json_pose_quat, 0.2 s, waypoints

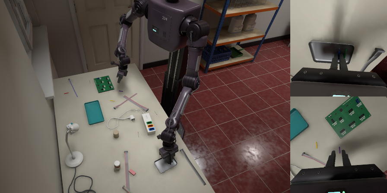R 280 -265 124, 16 -20 -97, -79 -62 0, 20. L 437 465 22, 5 26 -97, -98 21 0, 5. Base. Camera 987 795 1178, -49 -52 -70, -75 66 4
{"right": {"position": [0.280, -0.265, 0.124], "rotation": [0.058, 0.891, -0.435, 0.116], "gripper": 0.020}, "left": {"position": [0.437, 0.465, 0.022], "rotation": [0.101, -0.624, 0.770, 0.085], "gripper": 0.005}, "base": [0.000, 0.000, 0.000]}

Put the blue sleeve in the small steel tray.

{"left": {"position": [0.436, 0.465, 0.019], "rotation": [0.102, -0.624, 0.770, 0.084], "gripper": 0.012}}
